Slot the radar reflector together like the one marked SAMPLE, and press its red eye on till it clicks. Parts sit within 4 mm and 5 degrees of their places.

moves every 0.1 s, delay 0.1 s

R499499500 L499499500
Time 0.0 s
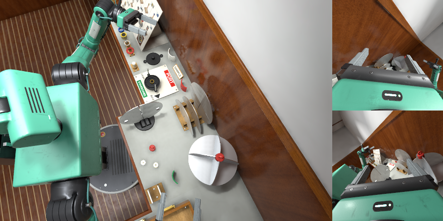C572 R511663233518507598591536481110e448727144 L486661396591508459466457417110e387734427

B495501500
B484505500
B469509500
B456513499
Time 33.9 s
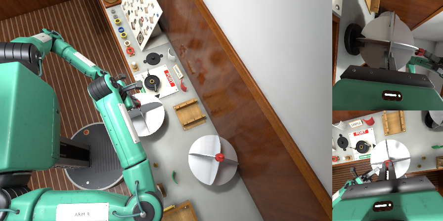C572 R469685322534593513538500407005e483649228 L456726335573500431501400500002e341714426

hold
R501504498
R502510499
R502512499
R500510499
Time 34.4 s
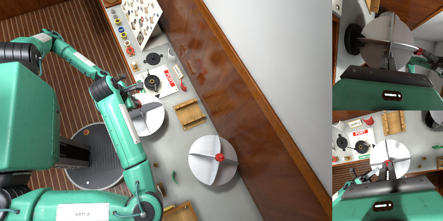C572 R470688322534593513538500407005e483650227 L456726335573500432501400500002e341714426

R499509498
R499509498
R499509498
R499508499
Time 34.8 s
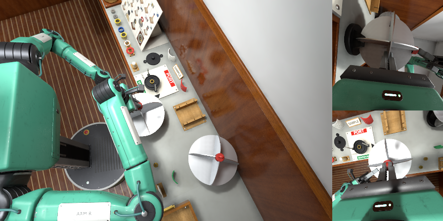C572 R470692322534593513538500407005e483653227 L456726335573500432501400500002e341714426

R499510498
R499513498
hold
hold
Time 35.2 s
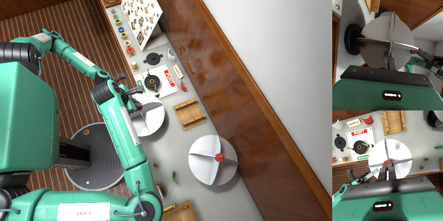C572 R470693322535592514538500407005e483653227 L456726335573500432501400500002e341714426

R500509499
R500505498
R500501498
R499498498
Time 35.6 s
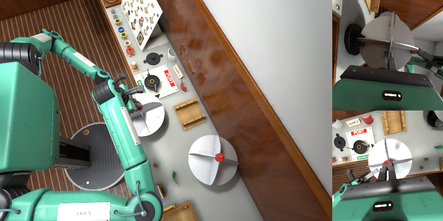C572 R470693322534593514538500407006e483653227 L456726335573500432500400500002e341714426

R499497498
hold
hold
hold
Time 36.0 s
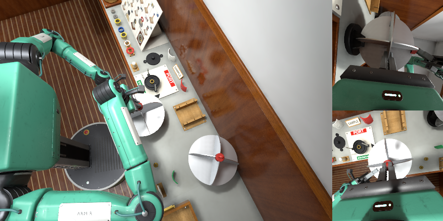C572 R471693322534593514538500407005e483653227 L456726335573500431501400500002e341714426

hold
R499499498 L499499499
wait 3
R499499499500500500500
hold
hold
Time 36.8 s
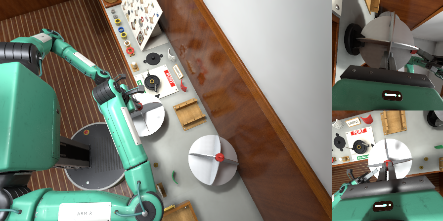C572 R470693322534593514538500407005e483653227 L456726335573500431501400500002e341714426

hold
R499499498500500500524 L499499499500500500528
hold
hold
hold
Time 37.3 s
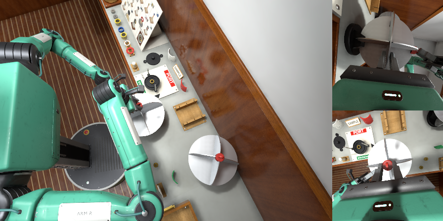C572 R470693322534593513538499407029e483653227 L456725335573500431501400500023e341714426

R499497499 L498499500
R498488499 L492498505502500502500
R497476497 L484497513504500504500
R496463494 L476494523506500506500
